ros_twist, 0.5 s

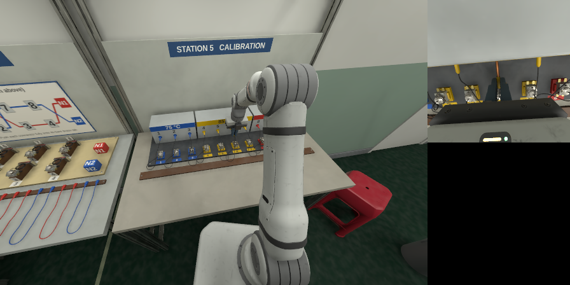R 625 94 70, 9 3 -100, 26 -96 0, 6. Base. Head 5 46. Camera 3 157 637, 69 6 -72, 9 -100 0

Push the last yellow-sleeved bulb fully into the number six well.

twist: {linear: {x: 0.016, y: 0.004, z: 0.002}, angular: {x: -0.02, y: 0.00, z: 0.00}}
gripper: {position: 0.000}
cmd_vel: {linear: {x: 0.000, y: 0.000}, angular: {z: 0.000}}
head: {pan: 0.00, tilt: 0.00}
